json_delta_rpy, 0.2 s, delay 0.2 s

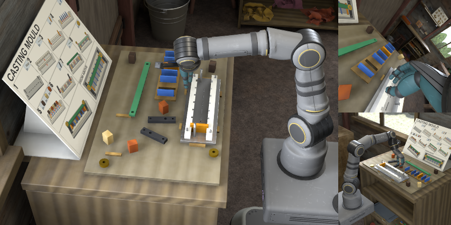R 425 -95 91, -1 4 -100, -9 -100 -3, 17, tips 12 24 105, 20 54 105, 5 54 105. Base. Camera 360 1114 1112, 7 -72 -69, -100 -9 -1

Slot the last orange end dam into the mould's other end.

{"arm": {"position": {"x": 14.8, "y": -43.4, "z": -0.2}, "rotation": {"roll": -0.8, "pitch": 0.0, "yaw": 1.2}}}
